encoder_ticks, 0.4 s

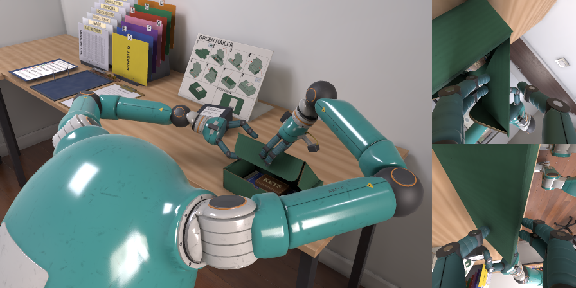R joints 109 60 -56 101 -72 79 67, 506 -38 913, -6 47 -88, -100 -1 6, 51, tips 0 -33 145, 12 37 146, -12 33 146. L joints 70 79 -46 119 -54 15 -4, 534 73 889, 37 -89 -25, 72 11 68, 48, tips 0 32 145, 12 -31 146, -12 -35 146. Torso joints 337. Base. Camera -267 -553 1487, 62 60 -51, 69 -72 0
3283,2733,1409,3196,1232,2952,2806,51,0,-33,145,12,37,146,-12,33,146,2843,2945,1520,3398,1436,2219,2000,48,0,32,145,12,-31,146,-12,-35,146,337,0,0,2048

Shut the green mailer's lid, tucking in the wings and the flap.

3282,2733,1408,3194,1232,2952,2804,33,0,-26,144,12,29,145,-12,27,145,2845,2944,1518,3398,1435,2218,2001,64,0,39,145,12,-38,146,-12,-47,145,337,0,0,2048
